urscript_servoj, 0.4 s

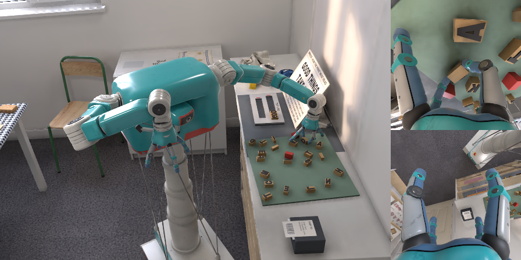R joints 99 53 -60 91 -72 110 154, 446 -184 439, -1 0 -100, 0 100 0, 126, tips 0 -73 123, 72 0 123, 0 72 123, -72 0 123. L joints -23 64 15 87 -104 84 -25, 213 637 31, -2 -15 -99, 99 -13 0, 35, tips 0 24 123, 92 0 112, 0 -24 123, -93 0 111. Torso joints 547. Base. Camera 1445 -520 1288, -74 33 -58, 46 89 -8
servoj([1.7262, 0.9205, -1.0399, 1.5813, -1.2498, 1.9173, 2.6916]) # right
rq_move(0) # right
set_thumb([0.000, -0.073, 0.123]) # right
set_index([0.072, 0.000, 0.123]) # right
set_middle([0.000, 0.072, 0.123]) # right
set_ring([-0.072, 0.000, 0.123]) # right
servoj([-0.4099, 1.1123, 0.2687, 1.5186, -1.8224, 1.4686, -0.4387]) # left
rq_move(184) # left
set_thumb([0.000, 0.024, 0.123]) # left
set_index([0.092, 0.000, 0.112]) # left
set_middle([0.000, -0.024, 0.123]) # left
set_ring([-0.093, 0.000, 0.111]) # left
set_torso([0.547])
set_base([0.000, 0.000, 0.0000])

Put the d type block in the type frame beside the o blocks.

servoj([1.7268, 0.9184, -1.0408, 1.5787, -1.2503, 1.9180, 2.6910]) # right
servoj([-0.3729, 1.1091, 0.2540, 1.4415, -1.7777, 1.4884, -0.4991]) # left
rq_move(215) # left
set_thumb([0.000, 0.022, 0.122]) # left
set_middle([0.000, -0.020, 0.122]) # left
set_base([0.000, 0.000, 0.0004])
